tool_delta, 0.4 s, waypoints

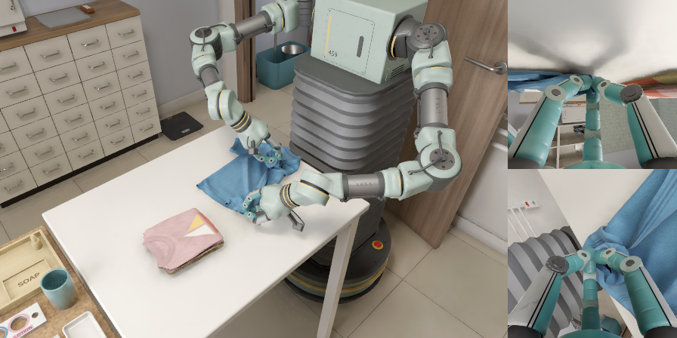R 67 728 921, 65 76 2, -68 56 48, 0, tips 0 -4 148, 3 7 146, -9 0 148. L -15 773 739, -64 68 35, -14 35 -93, 0, tips 0 7 148, 8 -4 149, -7 -3 149. Base. Camera 1642, 0 65 76, 100 0 0

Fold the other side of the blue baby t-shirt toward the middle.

R502471502470511514540t500528480i472479474m535485470 L499504495500500500542t500472481i464521468m536521467 B500500500
